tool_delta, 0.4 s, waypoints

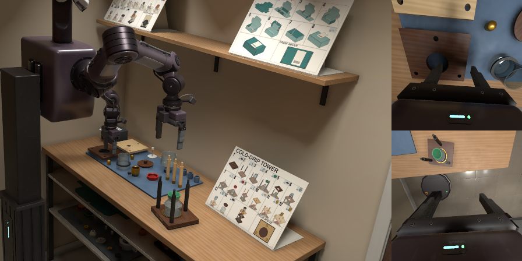R -40 581 1517, 0 100 0, 67 0 -74, 110. L -369 933 2224, 0 100 0, 67 0 -74, 70. Base. Camera 997, 3 33 94, 100 -10 0

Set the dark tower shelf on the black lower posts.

R500500500500500500500 L499501528500501499500 B500500500
